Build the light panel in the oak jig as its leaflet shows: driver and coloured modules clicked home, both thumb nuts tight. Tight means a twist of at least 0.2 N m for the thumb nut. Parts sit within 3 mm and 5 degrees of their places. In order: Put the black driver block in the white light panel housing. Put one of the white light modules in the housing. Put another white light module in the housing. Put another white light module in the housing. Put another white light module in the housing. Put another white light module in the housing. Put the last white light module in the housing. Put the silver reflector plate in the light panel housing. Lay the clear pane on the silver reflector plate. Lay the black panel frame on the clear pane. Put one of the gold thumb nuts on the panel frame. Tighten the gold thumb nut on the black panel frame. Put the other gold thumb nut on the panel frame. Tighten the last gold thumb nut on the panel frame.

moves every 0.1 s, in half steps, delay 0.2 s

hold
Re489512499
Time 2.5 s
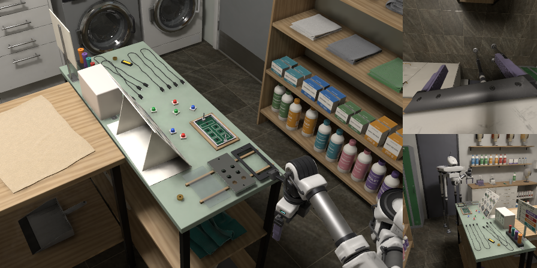C542 R566758441499600500566501575110e608721364

Re474532497
Re462548499
Re468542499
hold
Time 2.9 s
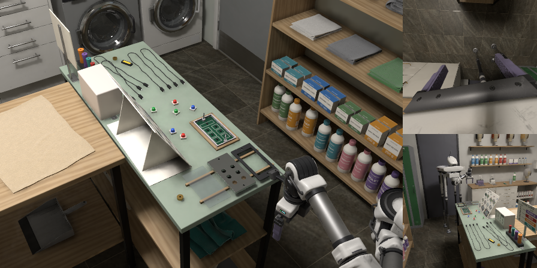C542 R566757441499600500566501575110e606724363

hold
hold
hold
B500498503
B500495507
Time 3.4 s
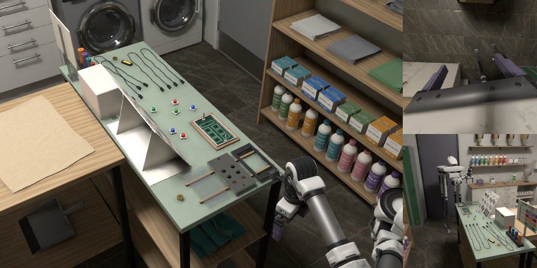C542 R566758441499600500566500576110e602729363

B500491513
B500487518
B500484524
B501480529
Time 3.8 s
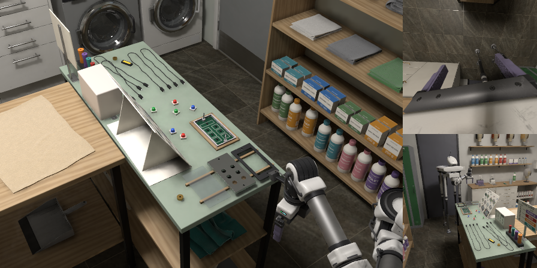C542 R566758440499600500564500577110e604729363

B501477534
B501473538
B501471543
B501468547
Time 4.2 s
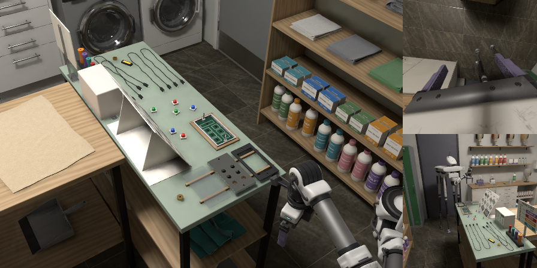C542 R568758436499600500558500581110e611729363

B501465551
B501463554
B502461558
B502459561
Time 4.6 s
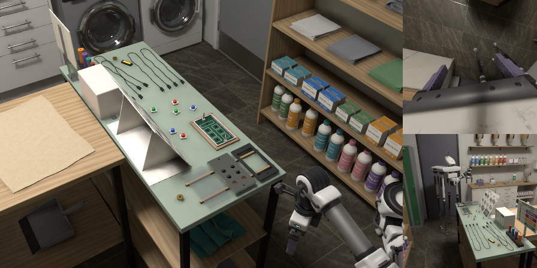C542 R572758430499600500547500588110e625729363

B503456563
B503455565
B503454567
B502453569
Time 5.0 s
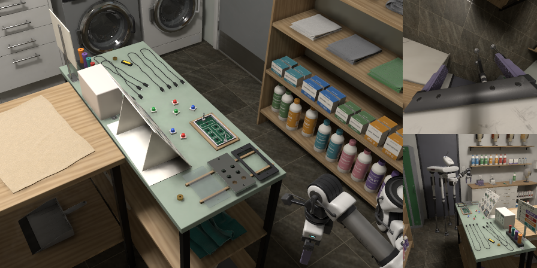C542 R578758424499600500531500595110e641729366

B502452570
B503452570
B503452570
B503452570
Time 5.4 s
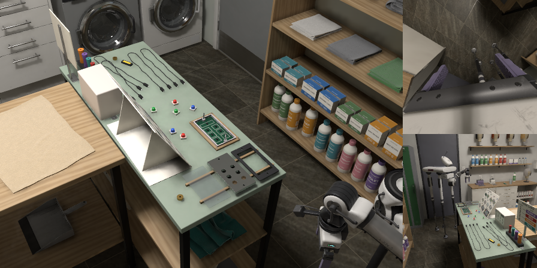C542 R587758418499600500513500599110e660729373

B503452570
B503453569
B503454567
B502455565
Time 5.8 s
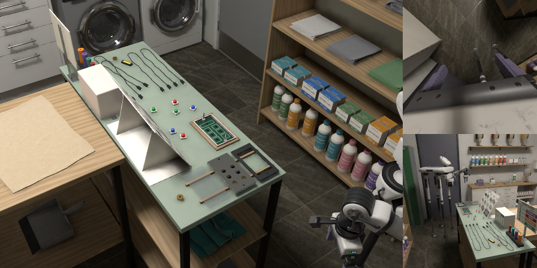C542 R596758413499600500493500600110e677729384

B502457563
B502459561
B502461558
B502463554
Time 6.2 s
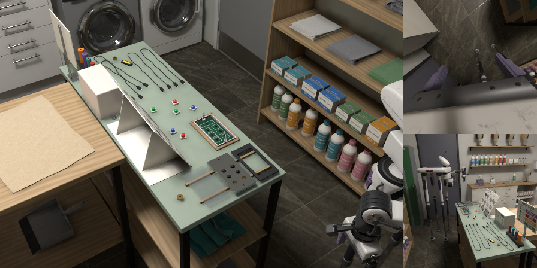C542 R606758411500600500475500597110e690729397

B501465550
B501468546
B501471542
B501474538
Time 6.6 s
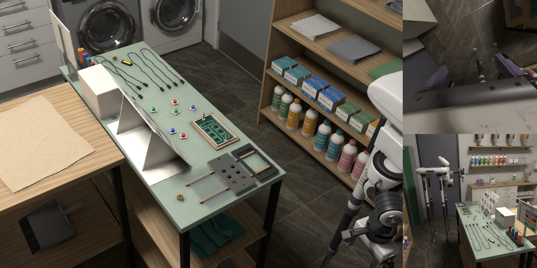C542 R614758410500600499460500592110e700729410

B501478533
B500481528
B500484523
B500488518
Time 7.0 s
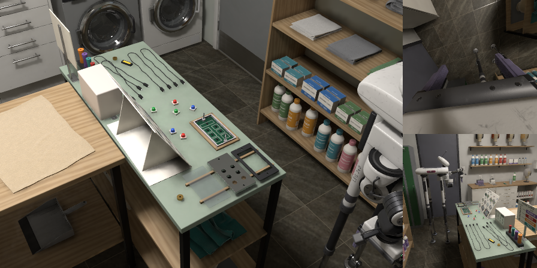C542 R620758411500600499450500587110e705729419

B500492512
B500495507
hold
hold
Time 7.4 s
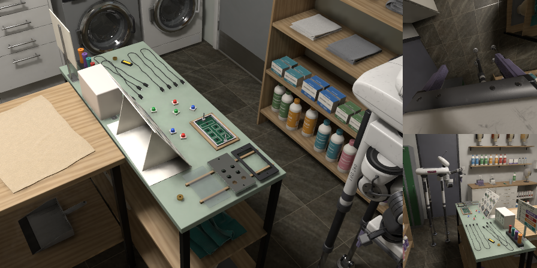C542 R623758411500600499445501584110e708729424

hold
hold
hold
hold
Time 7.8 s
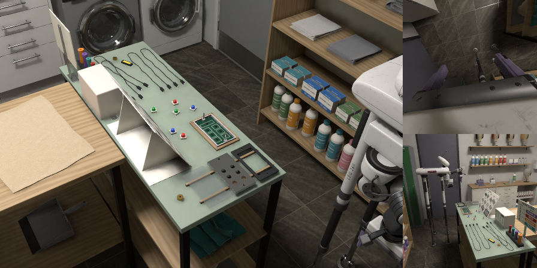C542 R623758411500600499445500584110e708729425

hold
B499498500
B499495501
B498492502
B497490502
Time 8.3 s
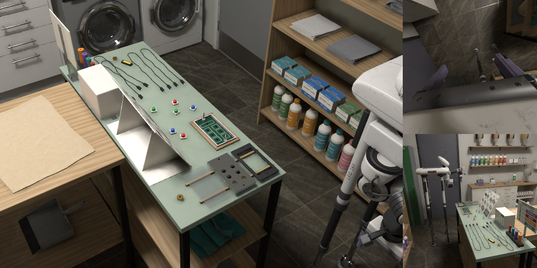C542 R623758411500600499445500584110e708729425

B496489502
B496487502
B496485503
B495483504
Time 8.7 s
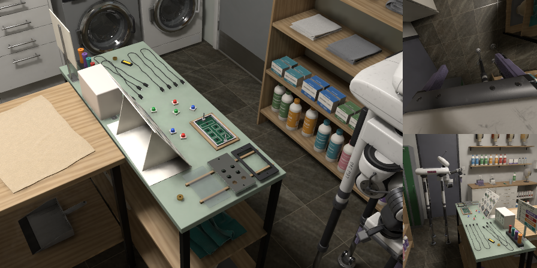C542 R623758415500600499445500583110e707729429

B495481504
B494479504
B493477504
B492475505
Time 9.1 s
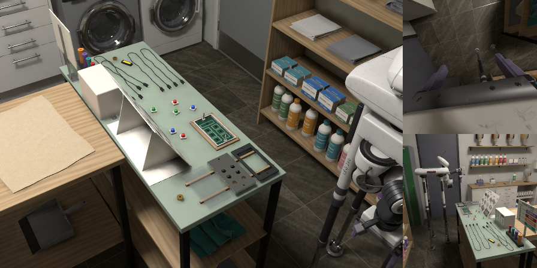C542 R622758420500600499444500583110e706729436

B492473506
B492471506
B492469506
B491467506
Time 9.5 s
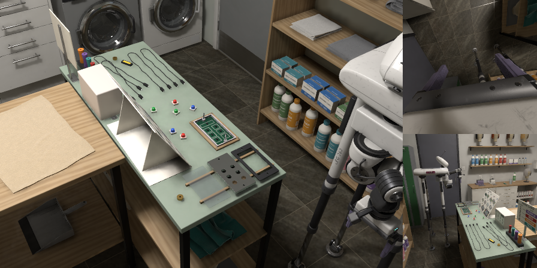C542 R620758429500600499443500582110e704729446

B490466507
B490465507
B490464507
B489462507
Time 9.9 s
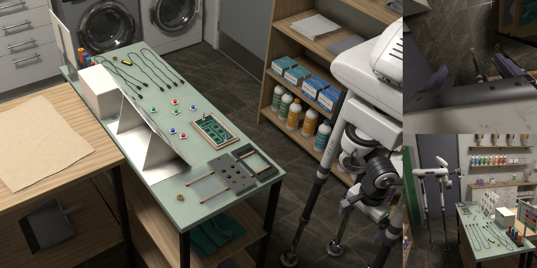C542 R617758441500600499441500581110e701729459

B488460508
B488459508
B488458508
B488457509
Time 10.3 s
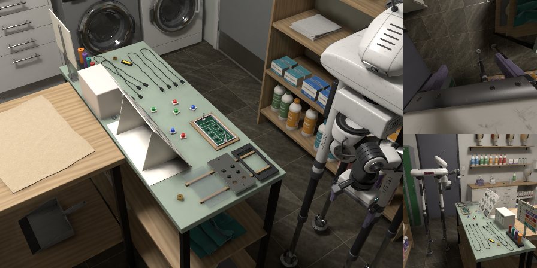C542 R614758454500600499440500580110e697729474

B488455509
B487454509
B487454509
B487453509
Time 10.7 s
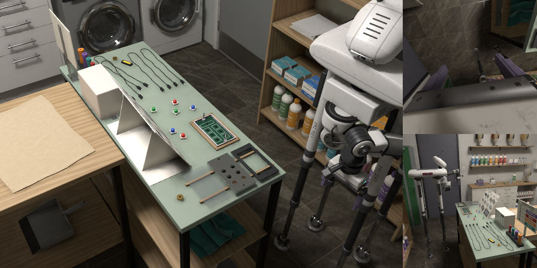C542 R610758470500600499438500578110e693729491

B487452509
B486452510
B486451510
B486451510
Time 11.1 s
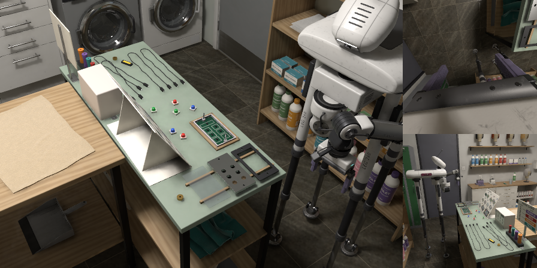C542 R605758486500600499436500577110e687729510

B486450510
B486450510
B485450510
B485450510
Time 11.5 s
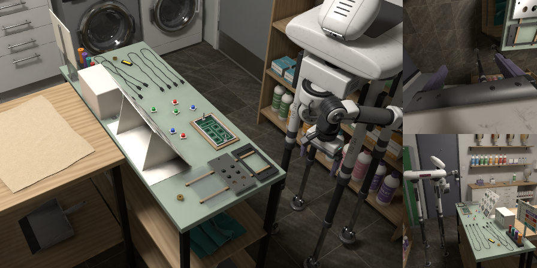C542 R599758503500600499433500575110e681729529

B486450510
B486450510
B486450509
B486450509
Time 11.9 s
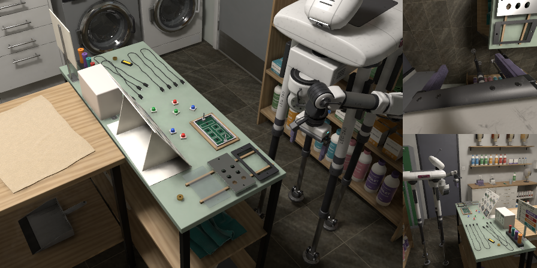C542 R593758521500600499431500573110e674729549

B486450510
B486451510
B486452510
B487453509
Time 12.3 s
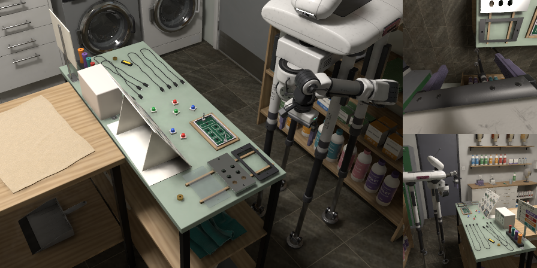C542 R587758538500600499429500571110e667729568

B487453509
B487453509
B487454509
B487456509
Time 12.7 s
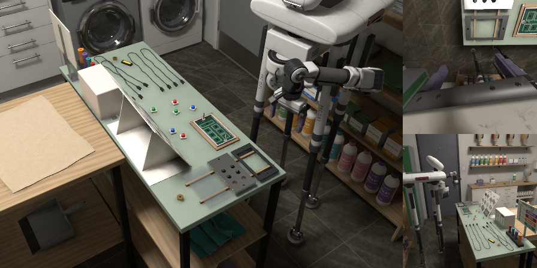C542 R580758554500600499428500569110e659729587

B488457509
B488458508
B488459508
B489461508
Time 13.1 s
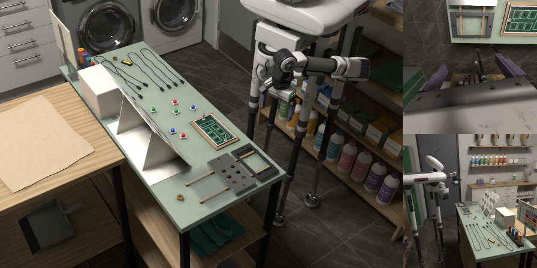C542 R573758569500600499426500567110e652729604

B489462508
B490463507
B490465507
B490467507
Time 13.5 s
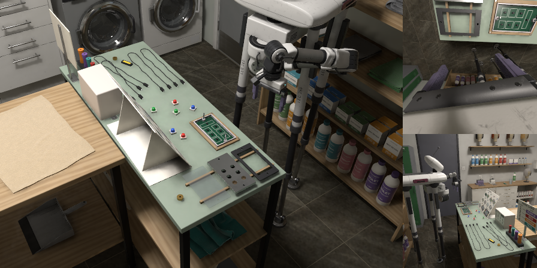C542 R567758582500600499424500565110e644729619

B490468506
B491469506
B492471505
B493473505
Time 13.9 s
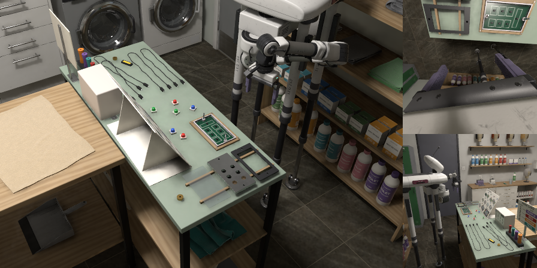C542 R561758594500600499423500564110e638729631

B493476505
B493477505
B494479504
B495481504
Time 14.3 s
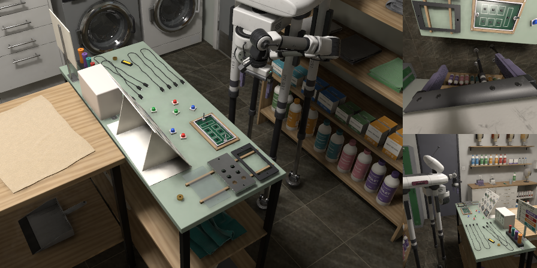C542 R556758602500600499422500563110e633729641

B495483503
B495485503
B496487502
B497489502
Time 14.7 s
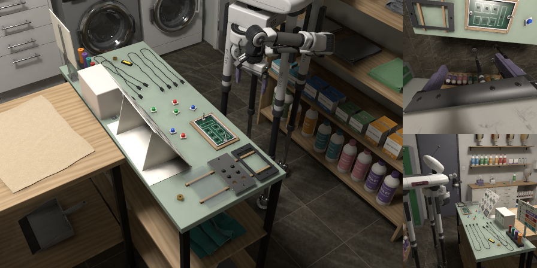C542 R553758609500600499421500562110e629729649

B498491502
B498493502
B499496501
hold
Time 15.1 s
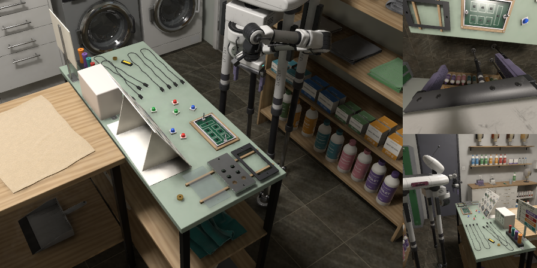C542 R551758613500600499421500561110e627729653

hold
hold
hold
R498502501500500500470
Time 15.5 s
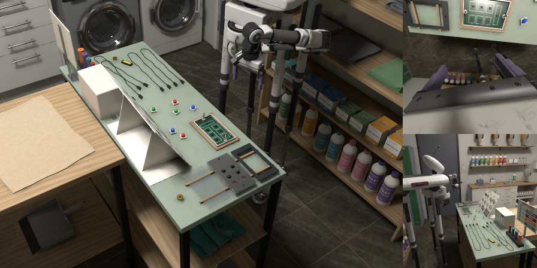C542 R551758613500600499421500561110e626729654

R485512504
R467524508
R442542515
R423556520500498500500
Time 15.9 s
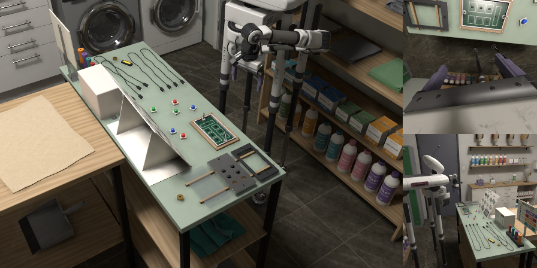C542 R549759614500600499421500561109e626729653

R407568523e458482441
R399574525500498500500e445478433
R397576526500498500500e434480425
R397576526501498502500e424508410
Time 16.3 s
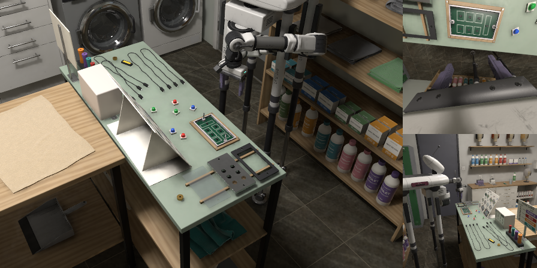C542 R532771618501600499420501561080e620727644

R397574526501496502500e415528400
R395576526e404526405
R394574529e390512417
R395572533500498500500
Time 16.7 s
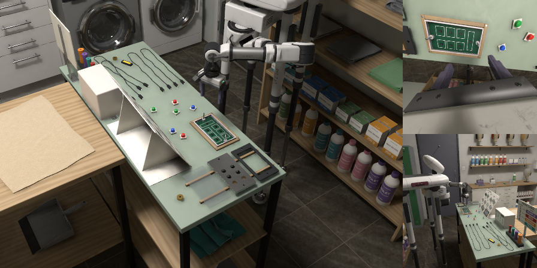C542 R512786623501600500419501559080e604727626

R396562545501496502500
R398552559
R403534576499498502500
R409520589498498501500
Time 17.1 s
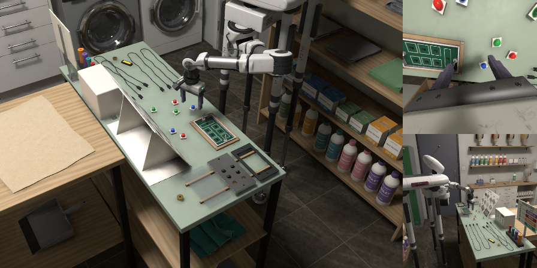C542 R491800631501600500418501558080e581729611

R416508599500496500500
R420502603
R422500604501498502500e359526502
R423500606501498502500e361532509
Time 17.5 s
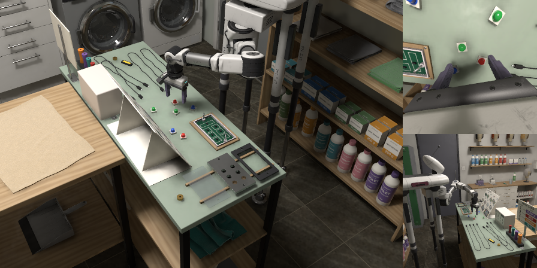C542 R472804650501600499417501556080e552728605

R423500606
R423498606500496500500
R423498606
R423500606
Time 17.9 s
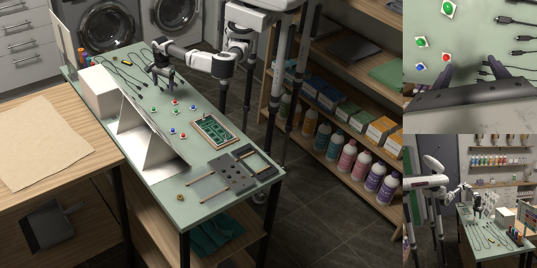C542 R457804671500600500416500555080e524732608

R422502604501498502500
R423500606
R423500606502496501500
R423500606
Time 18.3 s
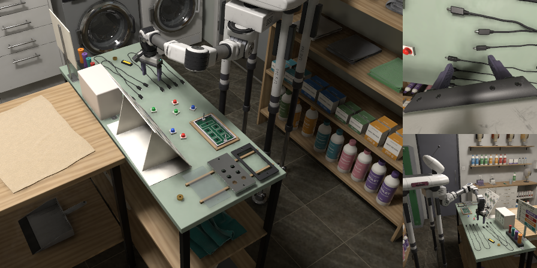C542 R441804693500600499415501553080e498732620

R422500604500498500500
R422500604
R422500604501498502500
R422502604
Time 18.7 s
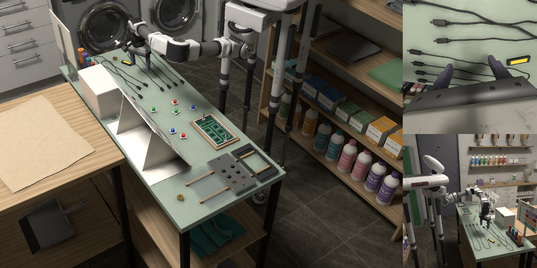C542 R425804714501600500414501551080e479734638

R426508597
R434516588
R455528559
R474534531
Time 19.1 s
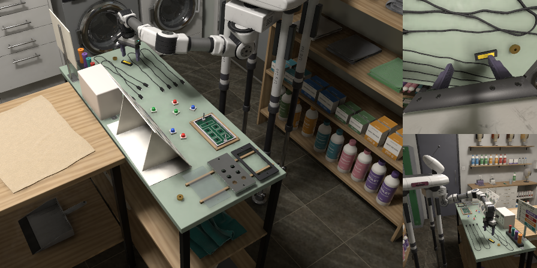C542 R410805735500600500414500551080e466738661

R488524508
hold
R499502498500500500500
R499500498
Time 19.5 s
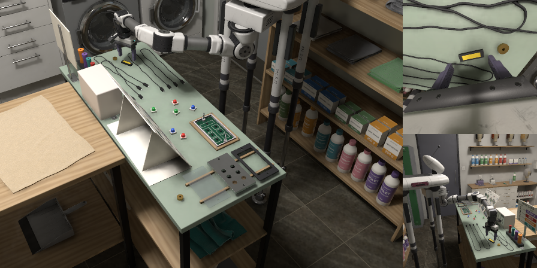C542 R405810742500600500414500551080e462743671

hold
hold
R496512499
R491522498
R491530498
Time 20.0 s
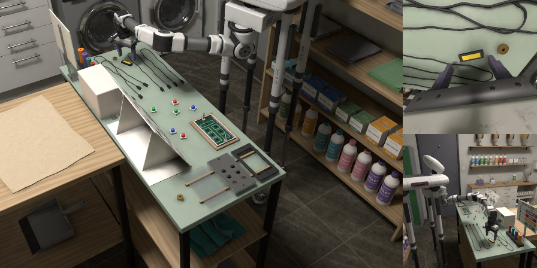C542 R405810742500600500414500551080e462743671

R494530500
R498526501
R501522502
R500512500
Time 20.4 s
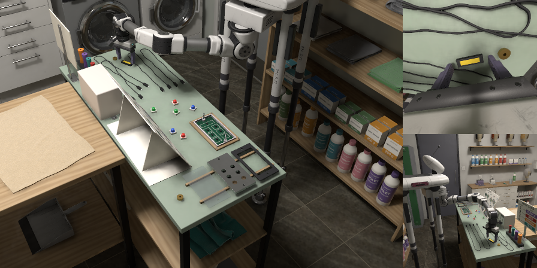C542 R404815741500600500414500551080e461746672

hold
hold
hold
R500500500500500500460
